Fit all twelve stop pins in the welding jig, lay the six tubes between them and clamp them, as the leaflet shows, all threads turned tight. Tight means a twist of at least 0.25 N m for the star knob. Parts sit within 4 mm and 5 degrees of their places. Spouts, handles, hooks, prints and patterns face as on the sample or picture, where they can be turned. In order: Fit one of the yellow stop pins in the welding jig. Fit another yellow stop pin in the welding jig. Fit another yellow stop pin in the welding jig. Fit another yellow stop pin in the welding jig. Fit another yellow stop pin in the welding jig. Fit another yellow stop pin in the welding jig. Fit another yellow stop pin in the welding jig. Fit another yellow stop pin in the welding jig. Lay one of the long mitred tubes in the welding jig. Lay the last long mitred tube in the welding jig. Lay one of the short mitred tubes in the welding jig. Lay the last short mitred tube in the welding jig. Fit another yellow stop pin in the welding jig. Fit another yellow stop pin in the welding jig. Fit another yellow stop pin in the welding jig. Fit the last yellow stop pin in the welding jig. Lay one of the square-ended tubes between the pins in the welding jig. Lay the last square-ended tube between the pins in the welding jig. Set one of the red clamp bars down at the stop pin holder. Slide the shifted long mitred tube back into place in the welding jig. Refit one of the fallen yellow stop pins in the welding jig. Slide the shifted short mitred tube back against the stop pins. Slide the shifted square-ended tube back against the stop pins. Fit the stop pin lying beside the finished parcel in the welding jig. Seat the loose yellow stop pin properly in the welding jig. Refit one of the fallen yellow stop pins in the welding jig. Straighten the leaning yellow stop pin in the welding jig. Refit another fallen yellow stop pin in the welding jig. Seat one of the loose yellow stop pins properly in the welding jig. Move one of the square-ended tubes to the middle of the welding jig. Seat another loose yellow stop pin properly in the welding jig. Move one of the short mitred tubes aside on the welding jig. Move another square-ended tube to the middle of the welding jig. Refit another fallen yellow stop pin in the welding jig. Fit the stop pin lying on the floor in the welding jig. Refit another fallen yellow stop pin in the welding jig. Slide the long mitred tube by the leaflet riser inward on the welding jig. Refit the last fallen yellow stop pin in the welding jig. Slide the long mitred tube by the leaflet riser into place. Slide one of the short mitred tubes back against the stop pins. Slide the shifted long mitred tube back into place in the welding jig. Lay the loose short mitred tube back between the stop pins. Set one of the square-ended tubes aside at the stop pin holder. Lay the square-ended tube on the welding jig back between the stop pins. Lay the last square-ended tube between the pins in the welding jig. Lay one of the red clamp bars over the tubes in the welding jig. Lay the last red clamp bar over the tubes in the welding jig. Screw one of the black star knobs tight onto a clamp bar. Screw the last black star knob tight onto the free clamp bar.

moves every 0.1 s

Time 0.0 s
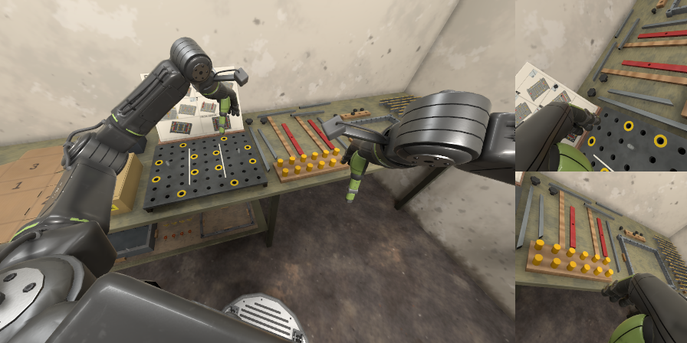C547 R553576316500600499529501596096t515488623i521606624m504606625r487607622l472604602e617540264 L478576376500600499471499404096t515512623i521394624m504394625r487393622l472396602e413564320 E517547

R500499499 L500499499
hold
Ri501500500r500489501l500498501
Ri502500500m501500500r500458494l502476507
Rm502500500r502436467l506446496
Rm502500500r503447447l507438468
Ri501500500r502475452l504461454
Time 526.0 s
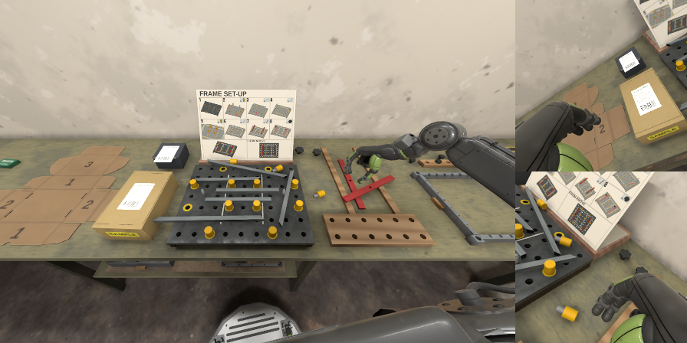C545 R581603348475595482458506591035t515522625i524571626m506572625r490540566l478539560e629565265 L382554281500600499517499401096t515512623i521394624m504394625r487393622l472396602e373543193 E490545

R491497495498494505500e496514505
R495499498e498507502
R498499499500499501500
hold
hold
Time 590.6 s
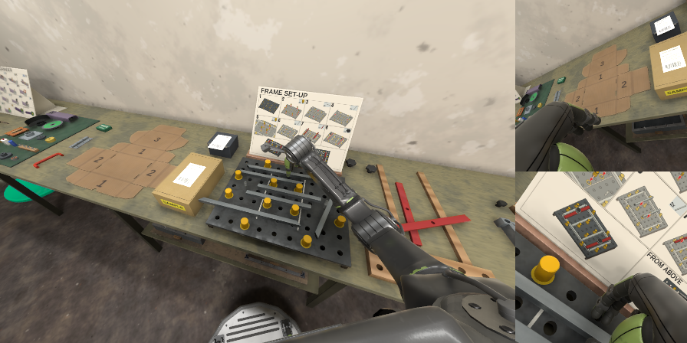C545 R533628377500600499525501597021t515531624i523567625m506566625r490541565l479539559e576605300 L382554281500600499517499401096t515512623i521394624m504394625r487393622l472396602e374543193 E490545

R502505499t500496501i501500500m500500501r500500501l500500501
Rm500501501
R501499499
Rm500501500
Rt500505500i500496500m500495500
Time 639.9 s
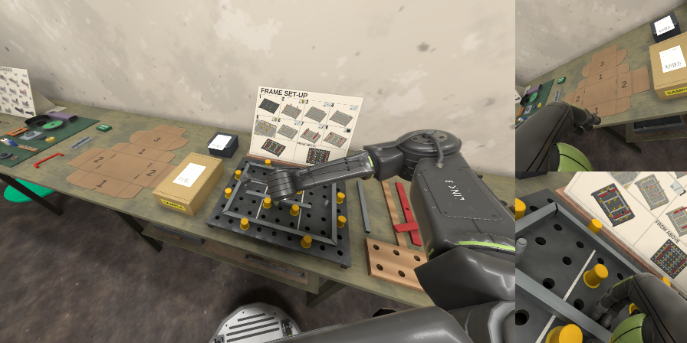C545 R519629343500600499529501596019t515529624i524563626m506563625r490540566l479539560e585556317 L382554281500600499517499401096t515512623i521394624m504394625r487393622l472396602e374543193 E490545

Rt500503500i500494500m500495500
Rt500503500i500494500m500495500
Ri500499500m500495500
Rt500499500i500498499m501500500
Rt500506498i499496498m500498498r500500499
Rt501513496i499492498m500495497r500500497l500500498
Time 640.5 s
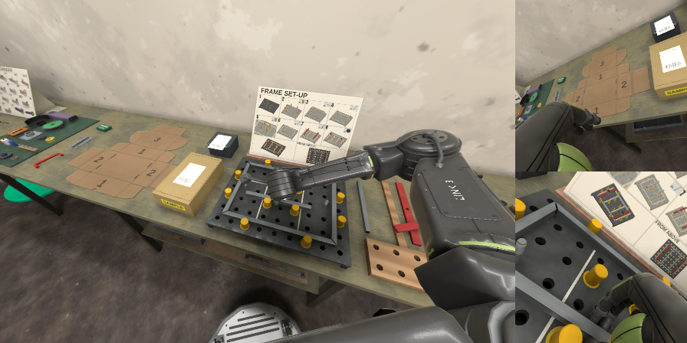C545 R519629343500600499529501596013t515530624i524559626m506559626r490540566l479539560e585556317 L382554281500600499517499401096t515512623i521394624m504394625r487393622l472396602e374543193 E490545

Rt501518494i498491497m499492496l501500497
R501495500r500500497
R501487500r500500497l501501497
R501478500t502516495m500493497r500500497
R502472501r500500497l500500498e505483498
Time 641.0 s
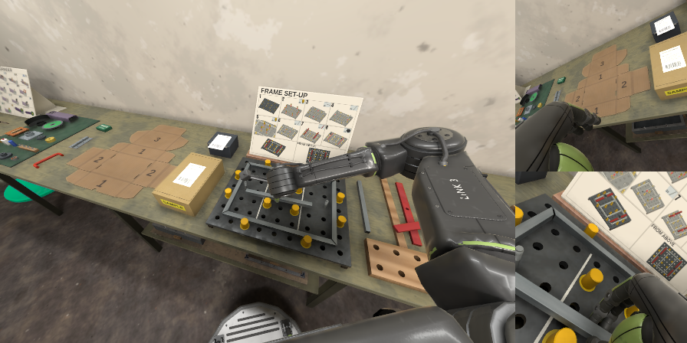C545 R519625344501600499529501596010t515533624i523557625m506558625r490540561l479540555e586554316 L382554281500600499517499401096t515512623i521394624m504394625r487393622l472396602e374543193 E490545

R501472501500496500500r500500497l500500498e506482497
R499478502500491500500e507485496
R497486502500486500500r500501498l500501498
R497492503500483500500
R496496504500481501500
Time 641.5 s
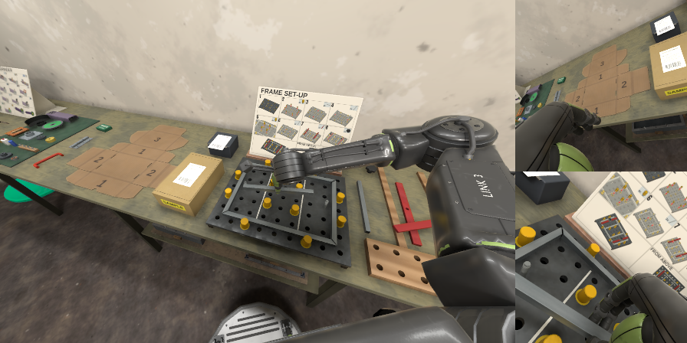C545 R518615345501600499515501599010t515533624i523557625m506558625r491540558l479540553e590548314 L382554281500600499517499401096t515512623i521394624m504394625r487393622l472396602e374543193 E490545

R496498504500480501500r499501499l500501499
R496498503501480500500
R496498503501480500500
R496499503500481501500r500501499l500501499e509497494
R496499503500481501500
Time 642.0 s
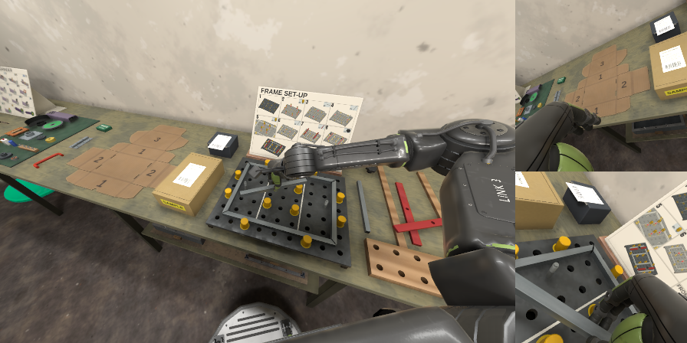C545 R515615347500600500474501597010t515533624i523557625m506558625r490542557l478541552e596547311 L382554281500600499517499401096t515512623i521394624m504394625r487393622l472396602e374543193 E490545

R496499503500480500500
R496499504500480500500
R496499504500481500500
R496499503500481500500
R496498503500481501500e502494498
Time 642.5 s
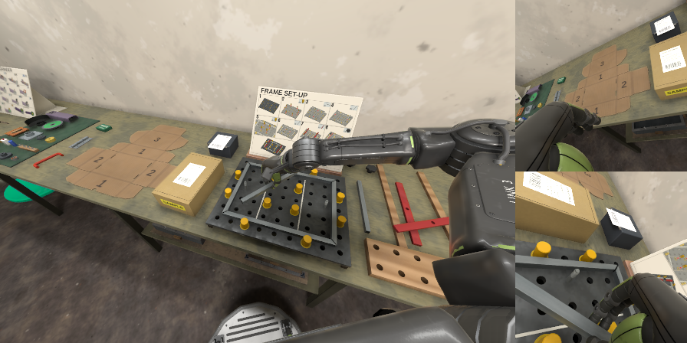C545 R512615350501600499442501581010t515533624i523557625m506558625r490542556l478542551e598546309 L382554281500600499517499401096t515512623i521394624m504394625r487393622l472396602e374543193 E490545

R496498503500480501500
R496498503500480500500
R496499503500480500500
R496499504500480500500
R496500503500480500500
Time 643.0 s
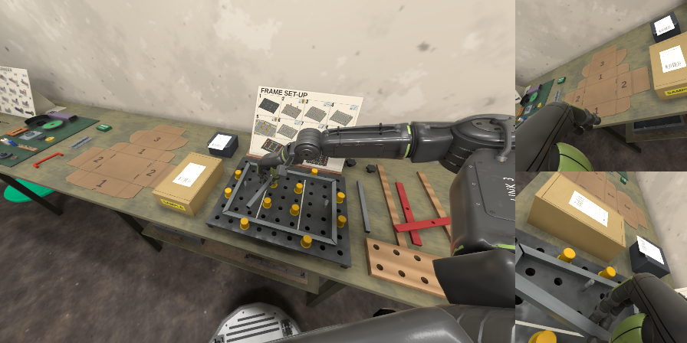C545 R510615351500600499419501558010t515533624i523557625m506558625r490542556l478542551e597545310 L382554281500600499517499401096t515512623i521394624m504394625r487393622l472396602e373544193 E490545

R496502503501481501500
R496505503501482500500
R497508502500486500500
R499512500500492500500
R501512499
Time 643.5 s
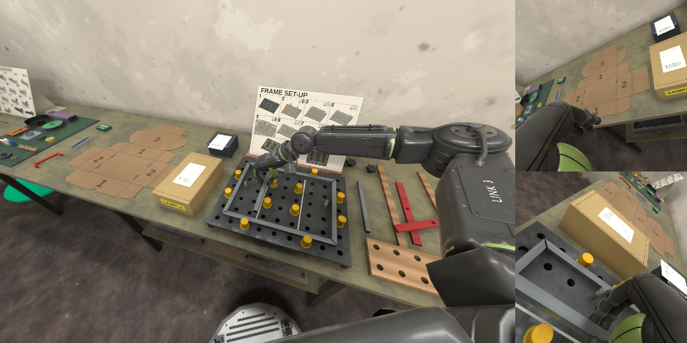C545 R507619353500600499405500530010t515533624i523557625m506558625r490542556l478542551e594550312 L382554281500600499517499401096t515512623i521394624m504394625r487393622l472396602e374543193 E490545

R501506499500499500500
hold
R501498499
hold
R501499499501501501500
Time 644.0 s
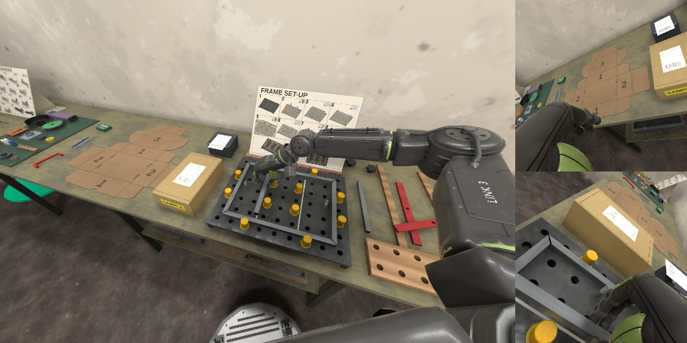C545 R507620353500600499404500530010t515533624i523557625m506558625r490542556l478542551e594551312 L382554281500600499517499401096t515512623i521394624m504394625r487393622l472396602e374543193 E490545

R501500499501502503500e502499499
R501503499
R501508499
R501511499500500501500t503516495i499492497r500501499
R501509499
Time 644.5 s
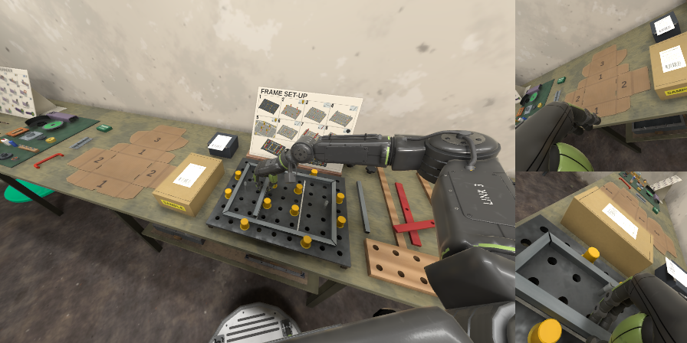C545 R507625353497600500405497531010t515533624i523558625m506558625r490543556l478542551e594554312 L382554281500600499517499401096t515512623i521394624m504394625r487393622l472396602e374543193 E490545

R501508499
R502508499
R502507499
R503505499
R502502499
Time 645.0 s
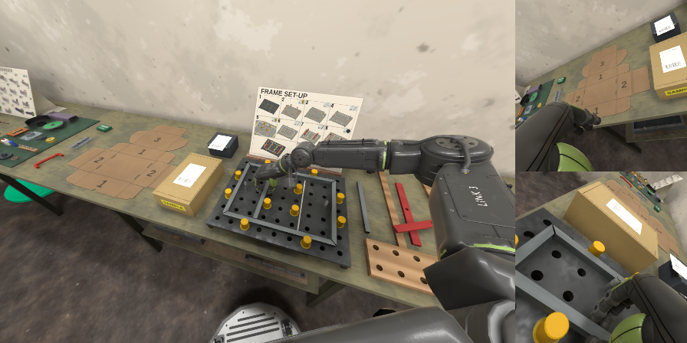C545 R508629353497600500405497531010t516533624i524558625m506558625r490543556l478542551e594556312 L382554281500600499517499401096t515512623i521394624m504394625r487393622l472396602e374543193 E490545

R502500499
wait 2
R501499499t501508498i499496499m500497499
Rt501500500i500499500m500499500
Rt500498500i500502500m500502500
Rt500496500i500504500m500504500
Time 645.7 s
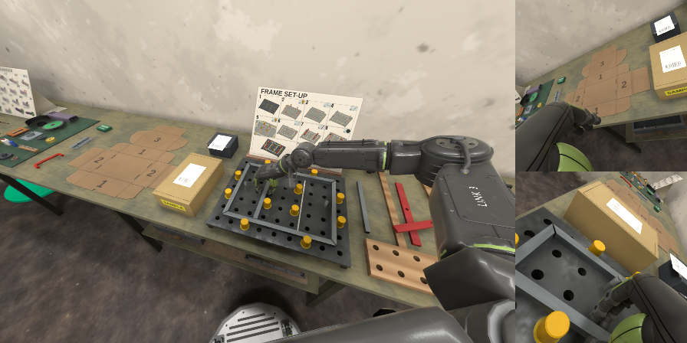C545 R508629353497600500405497531013t516531624i524559626m507559625r490543556l478542551e594556312 L382554281500600499517499401096t515512623i521394624m504394625r487393622l472396602e374543193 E490545

Rt500494500i500509500m500508500r500499502l500499501
Rt499494500i500508500r500498506l500500503
Rt499498500i500505500r500499504l500499504
Rr500497504l501497504
R501494499r500499505l501498505
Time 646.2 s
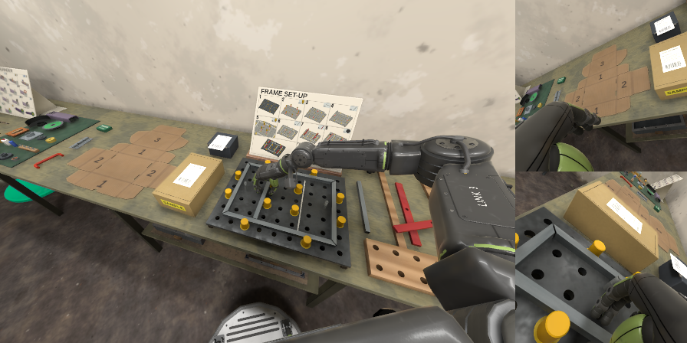C545 R508630353497600500405497531026t515526624i524567626m507567625r490541560l478540555e594556312 L382554281500600499517499401096t515512623i521394624m504394625r487393622l472396602e374543193 E490545

R501486499
R503474499e504485498 Le500501500
R507463499r500500502l500500502
R518462498
R536472497
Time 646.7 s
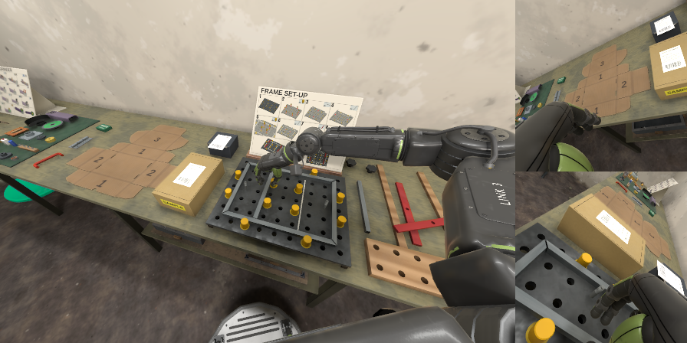C545 R511615353497600500405497531026t515526624i524567626m507567625r490540566l479539559e599549309 L382554281501600499517499401096t515512623i521394624m504394625r487393622l472396602e374543193 E490545

R550486495499500499500
R556494495499499499500
R557498495e531503469
R557500495e529502467
R557500496500499499500e525504469
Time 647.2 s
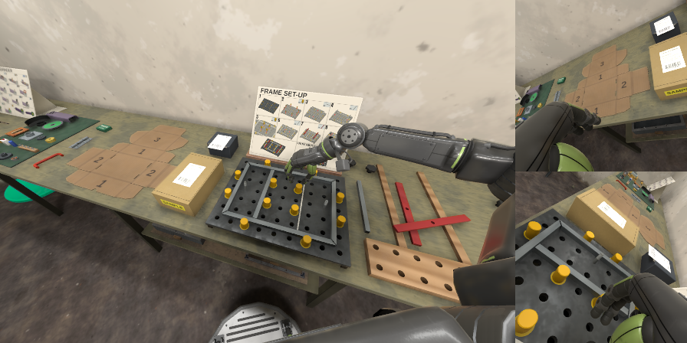C545 R539611351497600500405498531026t515526624i524567626m507567625r490540566l479539560e616550293 L382554281500600499517499401096t515512623i521394624m504394625r487393622l472396602e373543193 E490545

R557499496e522505469
R556499496e519503470
R557500495500499499500
R557500496
R557500496
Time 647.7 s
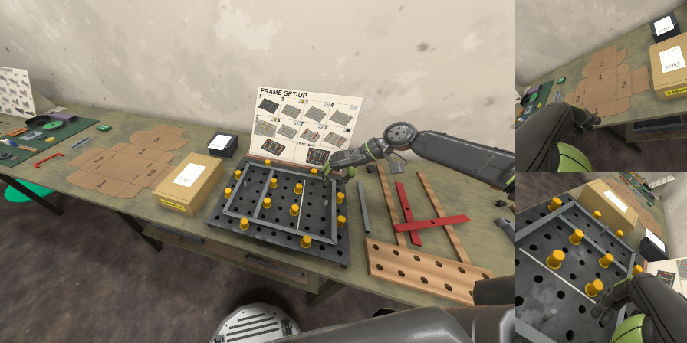C545 R570611348499600500404499529026t515526624i524567626m507567625r490540566l479539560e625553277 L382554281500600499517499401096t515512623i521394624m504394625r487393622l472396602e373543193 E490545

R555500496499499499500
R555502496
R550509496
R544518497
R533527498
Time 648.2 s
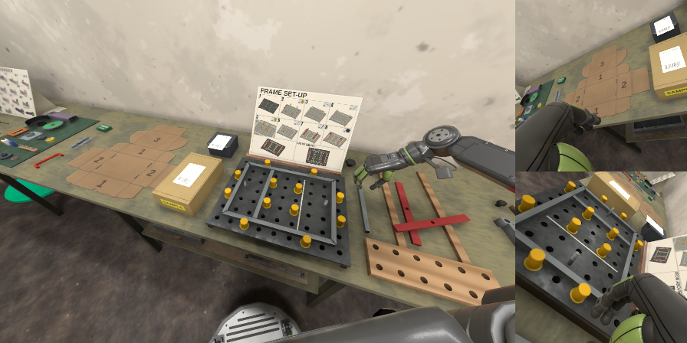C545 R597615346499600500404499528026t515526624i524567626m507567625r490540566l479539560e628554270 L382554281500600499517499401096t515512623i521394624m504394625r487393622l472396602e373543193 E490545

R520534498500499499500
R510533499
R504527500
R500517500
R499507500
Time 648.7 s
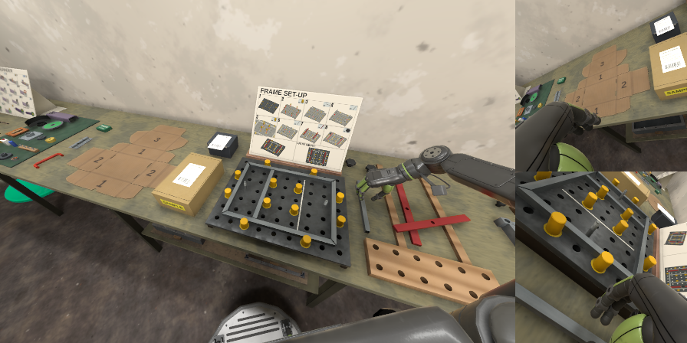C545 R603631346500600500404500527026t515526624i524567626m507567625r490540566l479539560e627557273 L382554281500600499517499401096t515512623i521394624m504394625r487393622l472396602e373543193 E490545

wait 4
R499499500
hold
R499499500
hold
hold
R500504500
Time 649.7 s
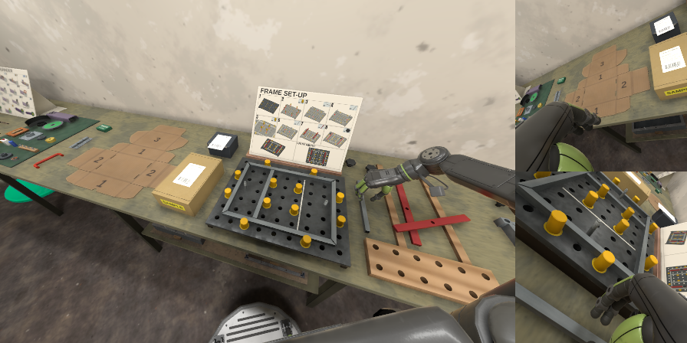C545 R603631346500600500404500528026t515526624i524567626m507567625r490540566l479539560e627557273 L382554281500600499517499401096t515512623i521394624m504394625r487393622l472396602e373543193 E490545

R500508500e499499504
R499512500e498499505
R499514500
R500514500
R500511499
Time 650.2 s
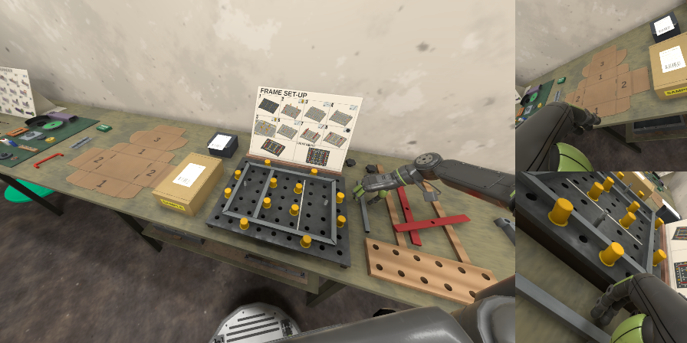C545 R603637346500600500404500527026t515526624i524567626m507567625r490540566l479539560e626558276 L382554281500600499517499401096t515512623i521394624m504394625r487393622l472396602e373543193 E490545

hold
R500501500
hold
hold
Rt500504500i500494500m500495500
hold
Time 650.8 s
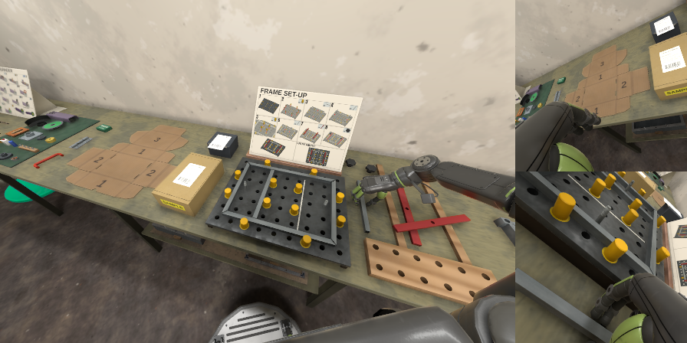C545 R603639346500600500404500528024t515527624i524566626m507566625r490540566l479539560e626558276 L382554281500600499517499401096t515512623i521394624m504394625r487393622l472396602e373543193 E490545

Ri500494499m500495500
Rt500503500i500493499m500495500
Rt500503500i500494500m500495500
Rt500503500m500495500
Rt500499500i500501500m500495500
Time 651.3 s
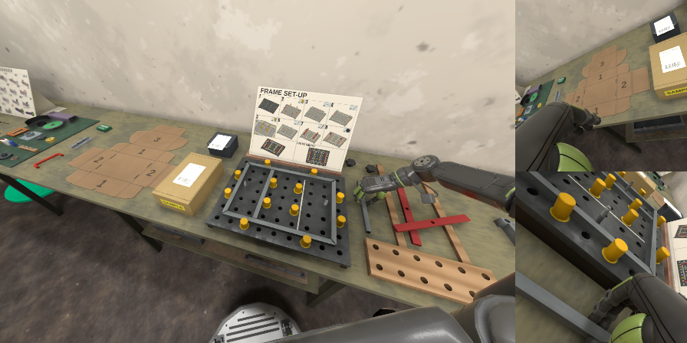C545 R603639346500600500404500528013t515531624i524558626m507558626r490540566l479539560e626558276 L382554281500600499517499401096t515512623i521394624m504394625r487393622l472396602e373543193 E490545

Rt500504499i499497499m500498499
Rt501511497i499495498m499496498r500501498l500500498
Rt502518494i498491497m499494496r500500497l501500497
R500498499t502518494m499493496
R499492499i498491497m500492496r500500497l501501497
R499483500r500500497
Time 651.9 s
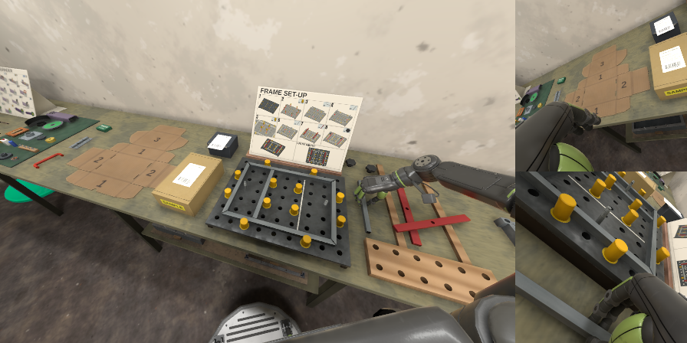C545 R603638346500600500404500527010t515532624i524557626m506557625r490540563l479539557e626558276 L382554281500600499517499401096t515512623i521394624m504394625r487393622l472396602e373543193 E490545

R499475500l500500498
R500471500r500500497l500500498
R500470500
R500469500r500501497l500501498
R499469500
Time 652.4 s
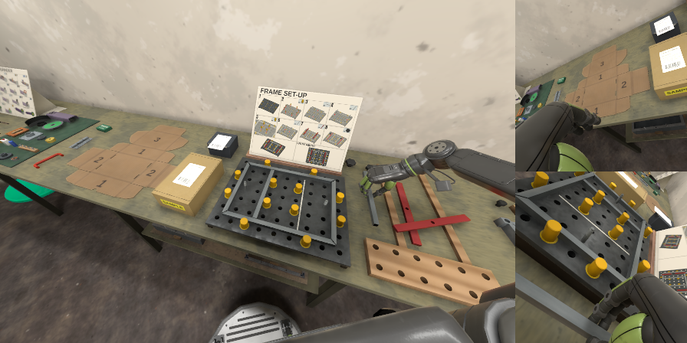C545 R603624346500600500404500528010t515532624i524557626m507557625r491540559l479540553e628555271 L382554281500600499517499401096t515512623i521394624m504394625r487393622l472396602e373543193 E490545

R495470500
R480479498r499501498l500501498
R464488497500501500500
R454495497
R451497497r500502499
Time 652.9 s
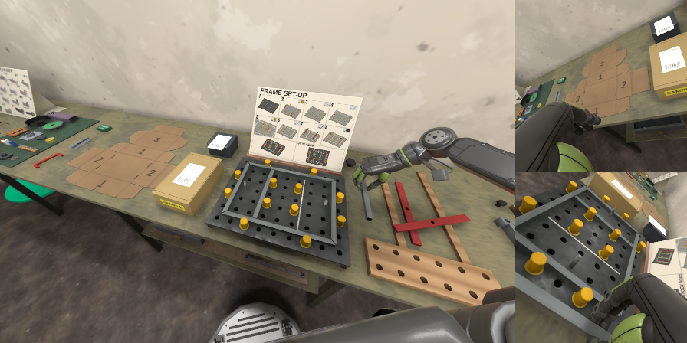C545 R593615345500600500404500528010t515532624i524557626m507557625r490542556l478541551e628554270 L382554281500600499517499401096t515512623i521394624m504394625r487393622l472396602e373543193 E490545

R450499497
R450499496e496497512
R450499496e494495515 Le500500501
R451499497500501501500
R451499497
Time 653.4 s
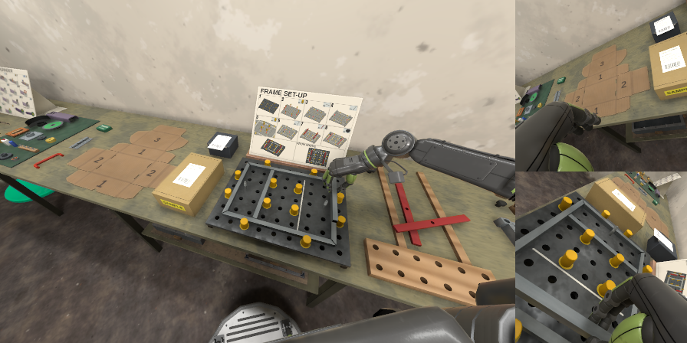C545 R564615344500600500404500529010t515532624i524557626m507557625r490543556l478542551e625553277 L382554281500600499517499401096t515512623i521394624m504394625r487393622l472396602e373543193 E490545

R451499496
R455502496
R462506497
R477512498
R492514499e496501507
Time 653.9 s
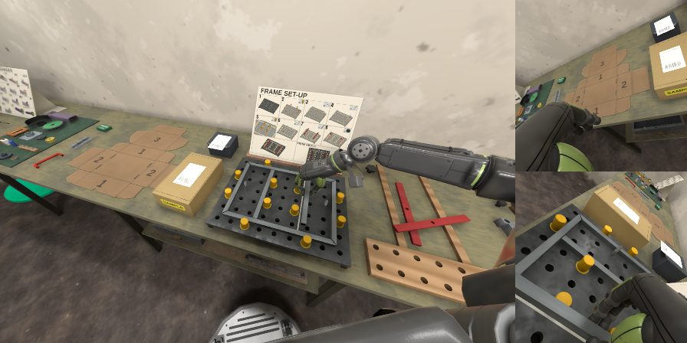C545 R543617342500600499404500529010t515532624i524557626m507557625r490543556l478542551e620553288 L382554281500600499517499401096t515512623i521394624m504394625r487393622l472396602e374543193 E490545

R500509500e499500502
Re501500500
R501500499
hold
hold
hold
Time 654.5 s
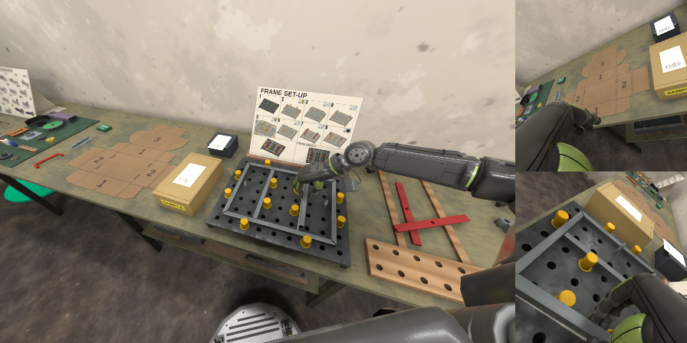C545 R542621342499600500404500529010t515532624i524557626m507557625r490543556l478542551e619554288 L382554281500600499517499401096t515512623i521394624m504394625r487393622l472396602e373543193 E490545

hold
R502499499
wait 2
R500499500
hold
R500500500500501501500
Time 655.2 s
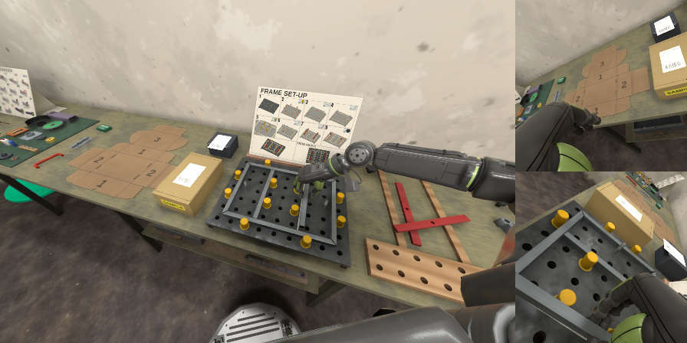C545 R542621342499600500404500529010t515532624i524557626m507557625r490543556l478542551e619554288 L382554281500600499517499401096t515512623i521394624m504394625r487393622l472396602e373543193 E490545

R500501501500501502500
R500504501499501503500
R499508500
R499510500
R500510500
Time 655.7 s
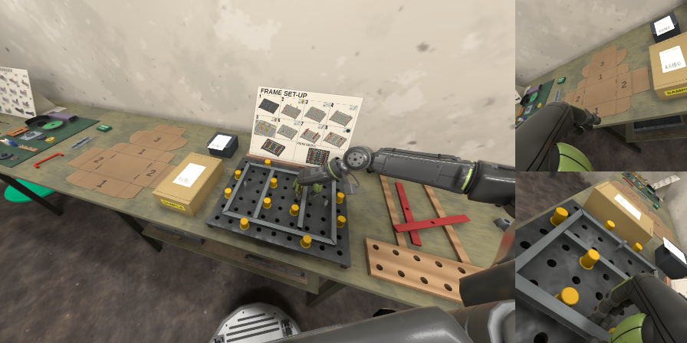C545 R542625342496600499405497530010t515532624i524557626m507557625r490543556l478542551e619555289 L382554281500600499517499401096t515512623i521394624m504394625r487393622l472396602e373543193 E490545

R501509500
R500508500
R499507500
R498505500
R499503500
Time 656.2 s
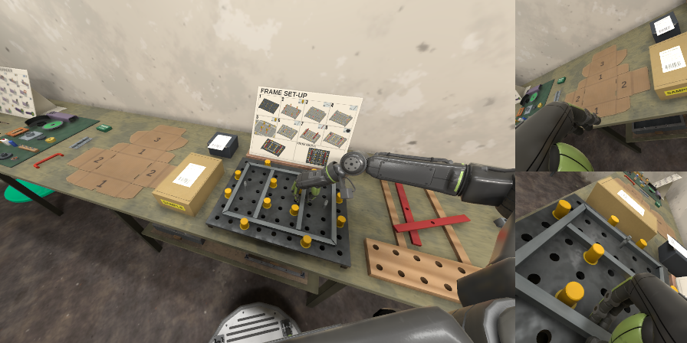C545 R541629343496600499405497530010t515532624i524557626m507557625r490543556l478542551e618557290 L382554281500600499517499401096t515512623i521394624m504394625r487393622l472396602e373543193 E490545

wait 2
R500500499t501512497i499493498m499494498
Rt500504499i500498499m500498499
Rt500499500i500501500m500501500
Rt500497500i500503500m500503500
Rt500495500i500505500m500505500
Rt500488500i501514500m500515500r500498504l500500503
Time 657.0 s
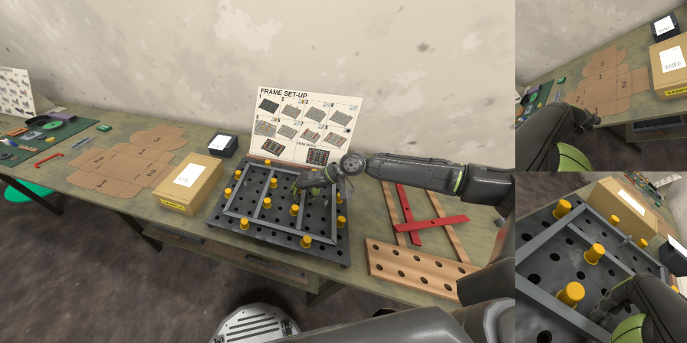C545 R541629343496600499405497530016t515529624i524560626m507560625r490543556l478542551e618557290 L382554281500600499517499401096t515512623i521394624m504394625r487393622l472396602e373543193 E490545

Rt500491500i500513500m500512500l500499503
Rt500496500i500509500r500498507l501498506
Rm499502500r500500504l500499504
Rr500500503l500500503
R501498500r500500502l500500502
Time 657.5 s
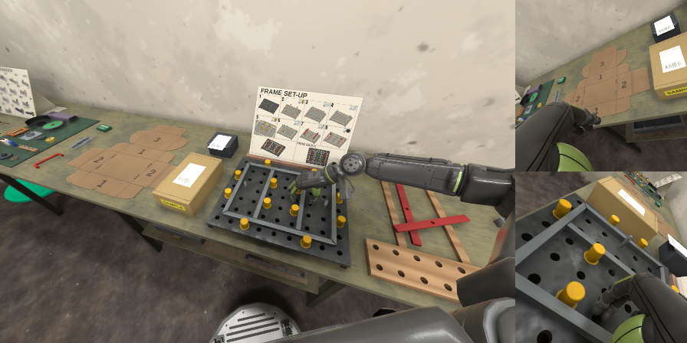C545 R541629343496600499405497530035t515522624i524572626m506572625r490541562l478540557e618557290 L382554281500600499517499401096t515512623i521394624m504394625r487393622l472396602e373543193 E490545

R501491500r500500502
R501481500r500500502
R502469500500501500500r500500502l500500501e505489494
R506460500500502500500e507486491
R518461503500507500500r500499501 Le499503501
